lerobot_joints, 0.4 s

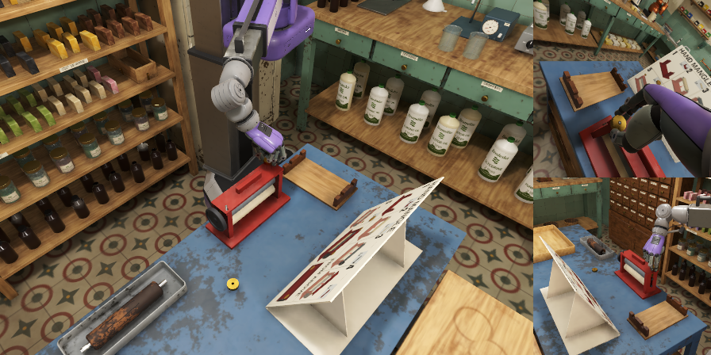R joints 69 84 122 35 -84 -91, 355 -511 144, -4 0 -100, 95 32 -4, 22, tips 15 28 122, 24 65 123, 6 65 123, -8 29 70, -16 31 61. Torso joints 693. Base. Camera 737 -1163 852, -35 60 -72, 85 53 2
{"j1.pos": 69.1, "j2.pos": 83.9, "j3.pos": 122.5, "j4.pos": 34.7, "j5.pos": -84.3, "j6.pos": -91.4, "grip.pos": 24, "thumb_x.pos": 15.1, "thumb_y.pos": 27.9, "thumb_z.pos": 121.9, "index_x.pos": 24.2, "index_y.pos": 64.8, "index_z.pos": 123.1, "middle_x.pos": 6.4, "middle_y.pos": 65.5, "middle_z.pos": 122.8, "ring_x.pos": -7.9, "ring_y.pos": 29.1, "ring_z.pos": 70.3, "little_x.pos": -16.5, "little_y.pos": 30.6, "little_z.pos": 61.1, "t1.pos": 693.4, "forward.pos": 0.0, "left.pos": 0.0, "turn_left.pos": 0.0}

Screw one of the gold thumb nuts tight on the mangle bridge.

{"j1.pos": 65.6, "j2.pos": 83.0, "j3.pos": 35.6, "j4.pos": 21.7, "j5.pos": -54.8, "j6.pos": -41.0, "grip.pos": 8, "thumb_x.pos": 17.4, "thumb_y.pos": 41.9, "thumb_z.pos": 117.9, "index_x.pos": 22.5, "index_y.pos": 55.6, "index_z.pos": 121.2, "middle_x.pos": 6.2, "middle_y.pos": 59.0, "middle_z.pos": 120.7, "ring_x.pos": -7.9, "ring_y.pos": 27.8, "ring_z.pos": 65.0, "little_x.pos": -16.6, "little_y.pos": 31.2, "little_z.pos": 58.3, "t1.pos": 693.4, "forward.pos": 0.0, "left.pos": -0.1, "turn_left.pos": 0.0}
